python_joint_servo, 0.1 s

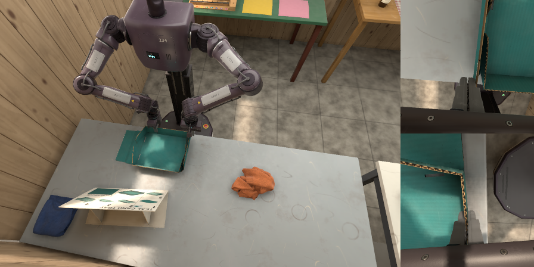R joints 64 24 -114 108 -61 -44 79, 315 -62 38, 20 0 -98, -98 0 -20, 2. L joints 85 48 -116 119 -64 -17 -22, 348 180 122, 1 -1 -100, 0 -100 1, 1. Torso joints 833. Base. Camera 924 356 1231, -46 -10 -88, -17 99 -3
right.servo_j([1.125, 0.427, -1.986, 1.890, -1.059, -0.774, 1.382])
right.gripper.move(0.002)
left.servo_j([1.487, 0.836, -2.032, 2.078, -1.117, -0.302, -0.388])
left.gripper.move(0.001)
torso.move(0.833)
base.move(0.000, 0.000, 0.000)

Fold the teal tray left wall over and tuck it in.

right.servo_j([1.126, 0.428, -1.987, 1.888, -1.052, -0.770, 1.372])
right.gripper.move(0.000)
left.servo_j([1.485, 0.808, -2.024, 2.072, -1.134, -0.295, -0.360])
left.gripper.move(0.005)
